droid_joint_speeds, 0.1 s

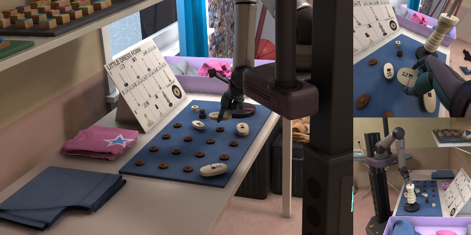R joints -2 65 14 126 23 -58 25, 454 93 74, 24 33 -91, 82 -58 0, 36, tips 15 11 124, 15 80 125, 7 44 66, -10 40 59, -22 40 54. Torso joints 793. Base. Camera -1131 863 783, 87 -33 -37, -38 -92 -7

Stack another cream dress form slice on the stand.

[0.63, -0.66, -0.08, 0.16, -1.25, 0.71, -0.07, 0.78, 0.000, 0.000, 0.000, 0.000, 0.000, 0.000, 0.000, 0.000, 0.000, 0.001, 0.012, -0.011, 0.000, 0.000, 0.000, 0.000, 0.000, 0.000, 0.00]
